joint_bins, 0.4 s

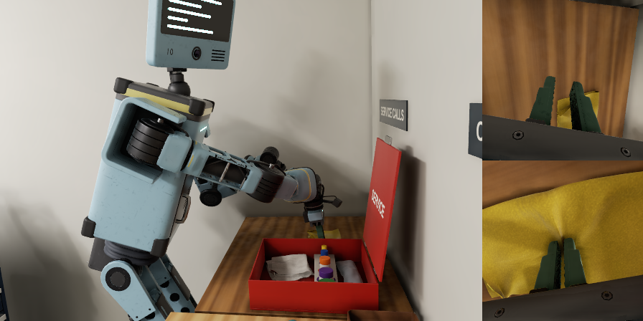R joints 81 -16 -86 43 52 -75 76, 526 113 775, 18 -2 -98, -22 -98 -2, 6. L joints 27 26 -7 124 18 -98 86, 466 319 877, 49 7 -87, 81 -40 43, 20. Torso joints 461. Base. Camera 285 -1179 1285, -2 99 -16, 100 1 -6

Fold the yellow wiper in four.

130 131 130 138 128 122 132 17 128 128 128 129 128 128 128 46 128 128 128 128
